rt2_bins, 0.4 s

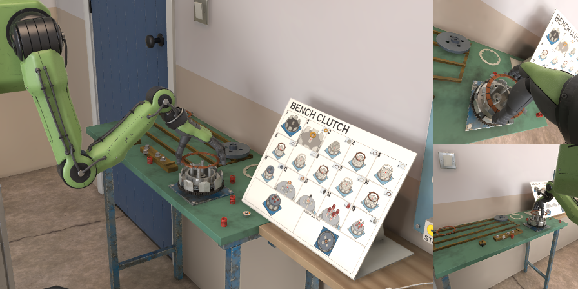R 472 -215 99, 0 4 -100, 95 -30 -1, 96, tips 17 -5 123, 22 114 119, 3 113 121, -13 118 116. Base. Camera -149 -1708 844, 38 84 -40, 91 -41 1

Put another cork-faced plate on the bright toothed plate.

0 131 132 115 127 131 134 19 128 128 128 128 128 128 128 128 128 128 128 128 128 128 128
